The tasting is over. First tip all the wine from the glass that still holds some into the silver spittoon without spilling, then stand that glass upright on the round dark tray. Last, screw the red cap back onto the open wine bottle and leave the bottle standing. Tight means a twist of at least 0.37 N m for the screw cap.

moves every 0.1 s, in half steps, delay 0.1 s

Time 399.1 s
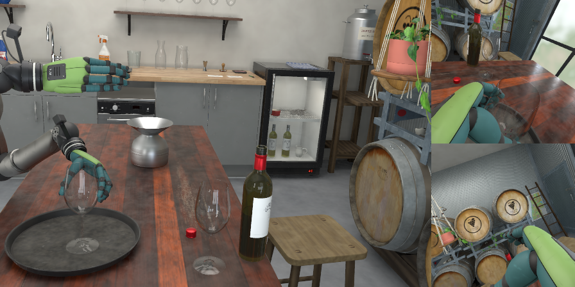C517 R441543496558531575580461454096t515488623i521606624m504606625r487607622l472604602e379608422 L421623510494562421400500507085t517504624i522404625m504404626r487411622l473409609e333636584

Lt499508499i499493500m500491500r500486500l499487494
Lt499506499m500493500
Li500497499r500493500l499493496
Lt499500500r500496500
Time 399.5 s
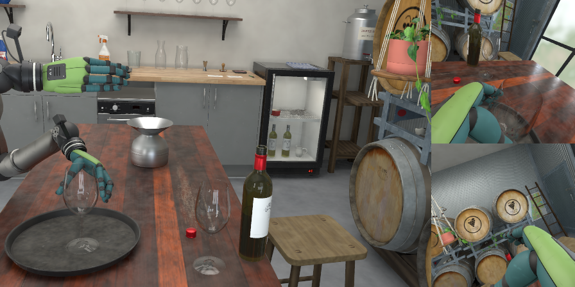C517 R441543496558531575580461454096t515488623i521606624m504606625r487607622l472604602e379608422 L421623510494562421400500507096t516512623i521396625m504395626r487397622l472397603e333636584

hold
hold
hold
hold
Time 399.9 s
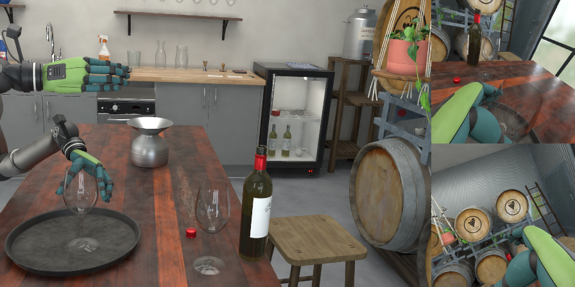C517 R441543496558531575580461454096t515488623i521606624m504606625r487607622l472604602e379608422 L421623509494562421400500507096t515512623i521395624m504394626r487393622l472398604e333636584

hold
L499498503
L500494509
L502484521
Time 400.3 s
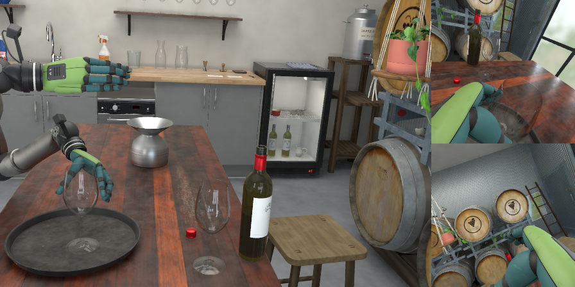C517 R441543496558531575580461454096t515488623i521606624m504606625r487607622l472604602e379608422 L421623510494562421400500507096t515512623i521395624m504394626r487393622l472398604e333636584

L503470537
L505456554
L506448566500498500500
L514442573497494499500
